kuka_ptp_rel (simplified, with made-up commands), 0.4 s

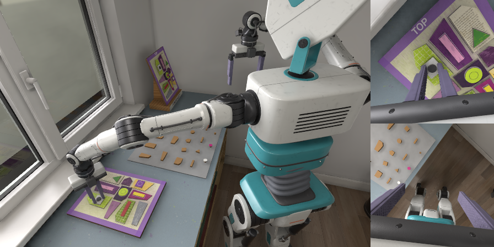R joints 117 6 -85 87 -63 98 -95, 370 40 1151, 0 0 -100, 0 -100 0, 128. L joints 75 99 -121 54 -57 56 -28, 144 770 794, 0 0 -100, 47 -88 0, 25. Torso joints 389. Base. Camera -491 485 1590, 80 -14 -59, -21 -98 -4

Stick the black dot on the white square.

L: PTP_REL {A1 -0.30, A2 1.27, A3 3.24, A4 1.15, A5 -2.88, A6 1.74, A7 1.31}
